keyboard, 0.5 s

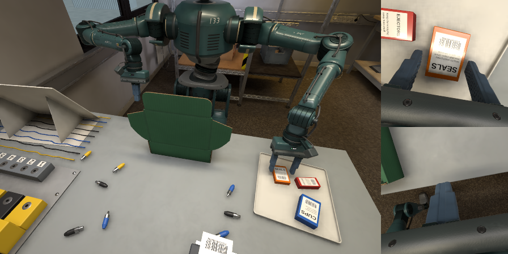R -236 440 669, -4 97 -24, -98 1 19, 0. L 334 550 372, -5 97 -26, -99 -1 15, 62. Base. Camera 581, 0 68 74, 100 0 0

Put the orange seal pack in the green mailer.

L> f5 s1 x19
